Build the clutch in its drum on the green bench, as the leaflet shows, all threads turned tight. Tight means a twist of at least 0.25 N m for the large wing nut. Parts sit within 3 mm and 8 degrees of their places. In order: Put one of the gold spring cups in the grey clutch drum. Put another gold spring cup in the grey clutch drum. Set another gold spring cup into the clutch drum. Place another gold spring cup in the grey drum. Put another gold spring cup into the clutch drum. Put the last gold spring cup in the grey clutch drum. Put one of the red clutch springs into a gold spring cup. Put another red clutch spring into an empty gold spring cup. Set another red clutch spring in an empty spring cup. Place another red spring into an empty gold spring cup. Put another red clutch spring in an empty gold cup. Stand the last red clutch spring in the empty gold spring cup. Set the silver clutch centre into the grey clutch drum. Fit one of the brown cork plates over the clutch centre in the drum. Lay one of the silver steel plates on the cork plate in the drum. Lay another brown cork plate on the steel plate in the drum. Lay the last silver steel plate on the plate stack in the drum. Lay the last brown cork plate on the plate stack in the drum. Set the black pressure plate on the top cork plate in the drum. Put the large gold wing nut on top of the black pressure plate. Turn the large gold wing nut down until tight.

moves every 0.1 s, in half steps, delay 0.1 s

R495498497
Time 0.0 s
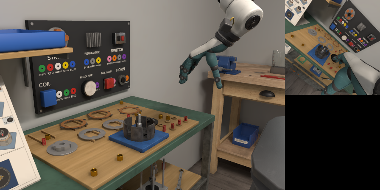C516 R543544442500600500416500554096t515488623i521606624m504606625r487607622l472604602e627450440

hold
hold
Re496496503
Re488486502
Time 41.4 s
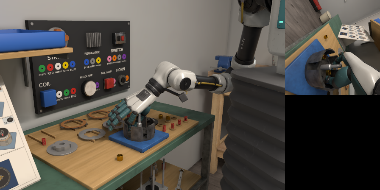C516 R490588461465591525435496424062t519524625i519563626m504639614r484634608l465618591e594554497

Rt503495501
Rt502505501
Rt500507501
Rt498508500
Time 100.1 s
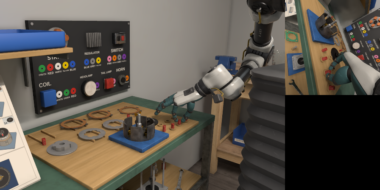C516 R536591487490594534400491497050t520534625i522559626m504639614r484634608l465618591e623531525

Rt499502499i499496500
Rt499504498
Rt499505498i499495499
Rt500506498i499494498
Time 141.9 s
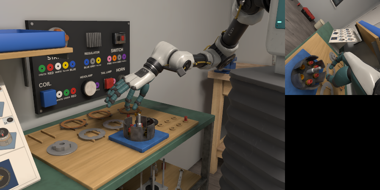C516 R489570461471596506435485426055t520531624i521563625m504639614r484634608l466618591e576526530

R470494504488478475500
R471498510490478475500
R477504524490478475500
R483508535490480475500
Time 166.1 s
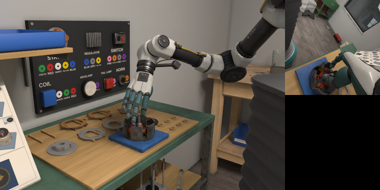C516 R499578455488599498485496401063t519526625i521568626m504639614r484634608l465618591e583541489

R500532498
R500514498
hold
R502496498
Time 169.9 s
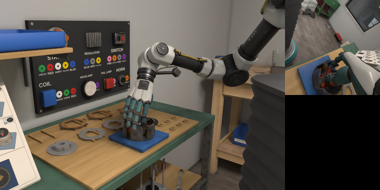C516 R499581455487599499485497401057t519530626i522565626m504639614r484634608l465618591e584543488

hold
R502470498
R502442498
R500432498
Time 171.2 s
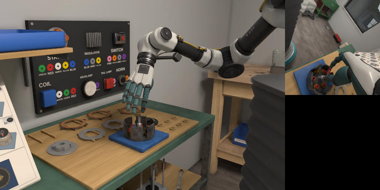C516 R500568452487599498485496401057t519530626i522565626m504639614r484634608l465618591e583537490

B500547501
B500549501
B500543500
B500531500
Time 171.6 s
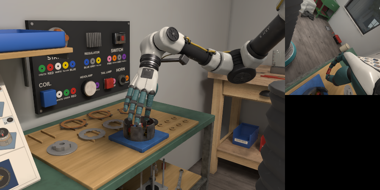C516 R502567428487599499485497401057t519530626i522565626m504639614r484634608l465618591e585537469

B500514500
hold
hold
hold
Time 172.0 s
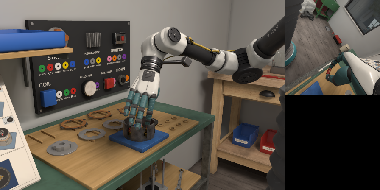C516 R502568427487599499485497401057t519530626i522565626m504639614r484634608l465618591e585536467

hold
hold
hold
hold
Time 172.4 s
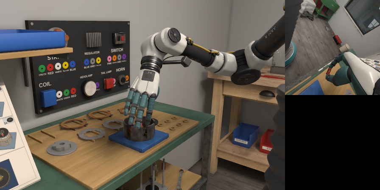C516 R503568426487599499485497401057t519530626i522565626m504639614r484634608l465618591e585537466

hold
R494504499500512500500
R485510494500524500500
R480516489498530502500
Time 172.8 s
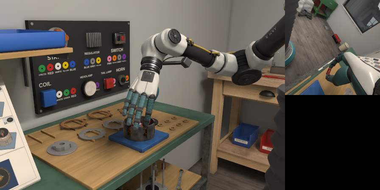C516 R501569426487599500476497403057t519530626i522565626m504639614r484634608l465618591e586538465

R478518489498534502500
R476518491498538502500
R476518491500538502500
R476520491500538502500
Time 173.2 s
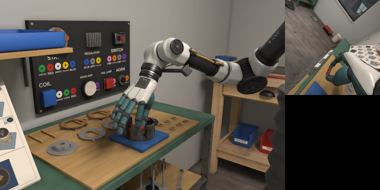C516 R496574425486599502451495413057t519530626i522565626m504639614r484634608l465618591e588545457

R476520491500538502500
R476520491498538502500
R476518491498536502500
R476518491500536502500
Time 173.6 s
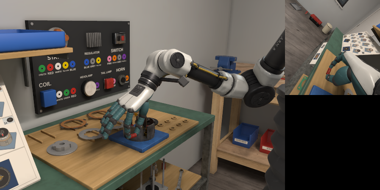C516 R491579423487599504429493430057t519530626i522565626m504639614r484634608l465618591e589552446

R474518492500538502500
R476520491500538502500
R476520491500536502500
R476518491500536502500
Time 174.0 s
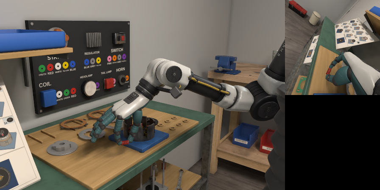C516 R485583422487599508412492452057t519530626i522565626m504639614r484634608l465618591e588557432

R476518491502538502500
R476520491502538502500
R476518491501538504500
R476518491501536504500
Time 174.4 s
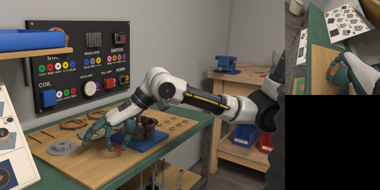C516 R480588421489599511403491479057t519530626i522565626m504639614r484634608l465618591e586559418

R476520491500536502500
R481516493500530502500
R487510494502522502500
R493512497502512500500
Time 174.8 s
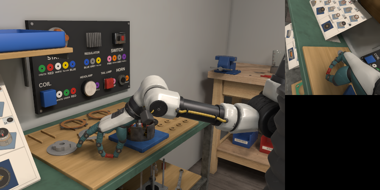C516 R476592419490599513400490501057t519530626i522565626m504639614r484634608l465618591e583559409

R498512498
hold
hold
hold
Rt499492500i500502500
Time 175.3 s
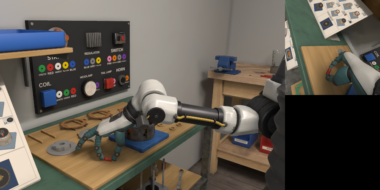C516 R475594419491599514401490503056t519530626i522565626m504639614r484634608l465618591e582559409

Rt501493499i500503500
Rt501493499i500503500
Rt502492499i500501500
Rt501488499i500499500
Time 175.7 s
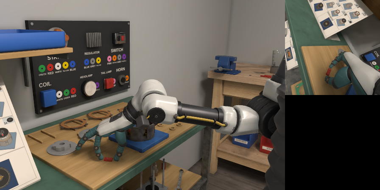C516 R475594419491599514400490502065t520523625i522568626m504639614r484634608l465618591e582559409

Rt499484500
Rt498490500
Rt497500501
R502500500t497507501
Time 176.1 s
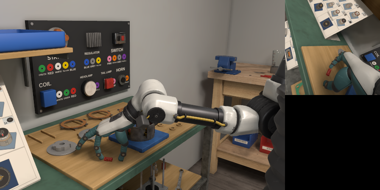C516 R475594419491599514400490503077t519511625i522567626m504639614r484634608l465618591e582559409

Rt496507501
Rt496506501
R500500500500500502500
Rt499502500
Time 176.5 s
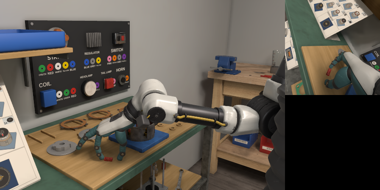C516 R476594419491599514401490503071t515517626i522567626m504639614r484634608l465618591e582559409

Rt502502500
R502498498t504501500
R502484498t506501500
R500470498502498502500t506500500
R500468498505494505500t503500500
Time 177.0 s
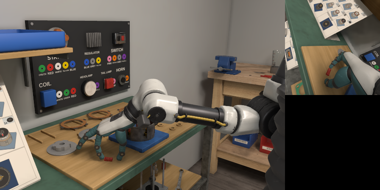C516 R476592420490599514401490502070t520518626i522567626m504639614r484634608l465618591e582559409

R503478495509488507500i500501500
R505486495514482510500i500501499
R505488495516476516500
R508488497519472517500
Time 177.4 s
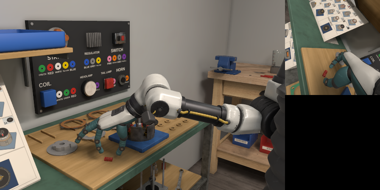C516 R476588419482596520402484491070t521518626i522568626m504639614r484634608l465618591e586560409

R508488497521472517500
R508488497521472517500
R508490497521472517500
R506488497519472519500
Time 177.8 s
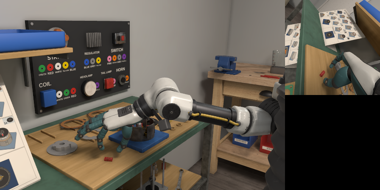C516 R476586419465589528409475468070t521518626i522568625m504639614r484634608l465618591e593561411

R506488497519472517500
R506490497521470517500t500501500
R506492497521470517500i499501500
R506498497519472517500
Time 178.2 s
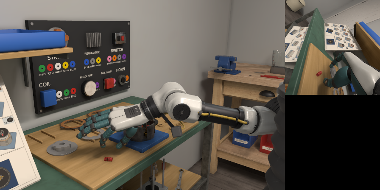C516 R477584419447579531422470445070t521518626i522568625m504639614r484634608l465618591e599562415

R506500499519472517500
R506504499521472517500
R506504499521472517500
R506506497521472517500
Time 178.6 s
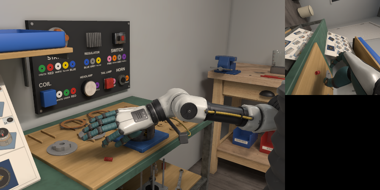C516 R477584419431566530440470426070t522519626i521569625m504639614r484634608l465618591e603561422

R504506499519472517500
R504506499519472517500
R504506499521472517500
R504506499521470517500
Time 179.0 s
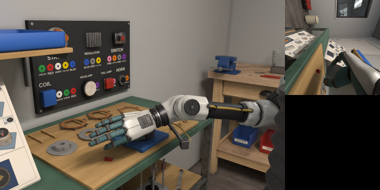C516 R478585419418552523460475412070t522519626i521569625m504639614r484634608l465618591e605559432

R504506499521470517500
R504504499518474513500
R502506500514480512500
R502512498509488509500
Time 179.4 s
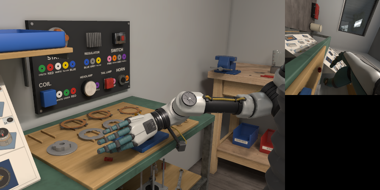C516 R478586419409540512481485403070t522519626i521569625m504639614r484634608l465618591e604556442

R500518498505494503500
hold
R500502498
hold
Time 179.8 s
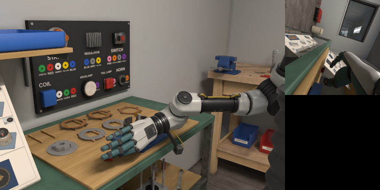C516 R478589419408537509485488402070t522519626i521569625m504639614r484634608l465618591e603555442

hold
Rt500490499i500496500
Rt498503499
Rt498512499i500496500
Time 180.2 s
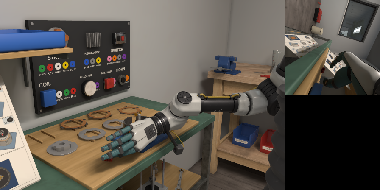C516 R478589419408537509485488402073t521514626i521566625m504639614r484634608l465618591e603555442

Rt498516499i500497500
Rt500511499
Rt500506499
hold
